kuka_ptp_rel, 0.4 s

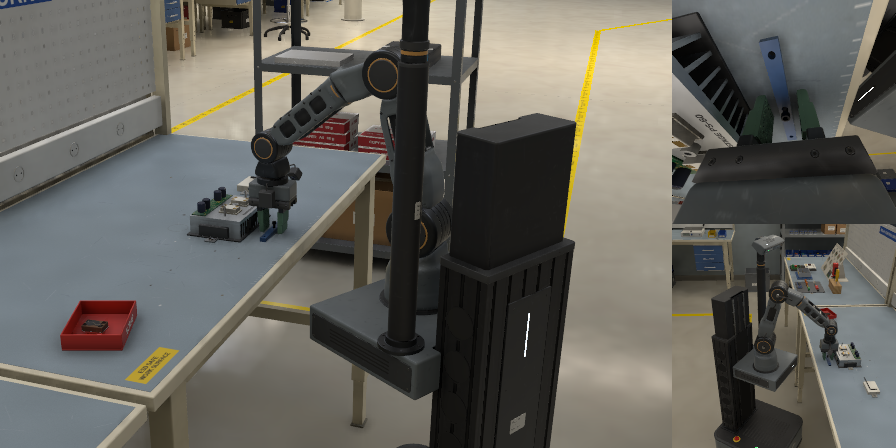R joints -21 7 123 0 50 -101, 393 127 15, 0 -1 -100, -84 -54 0, 32. Torso joints 400. Base. Camera -1056 1195 700, 71 -61 -35, -65 -76 1

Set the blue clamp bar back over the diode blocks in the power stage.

GRIP(0.0)
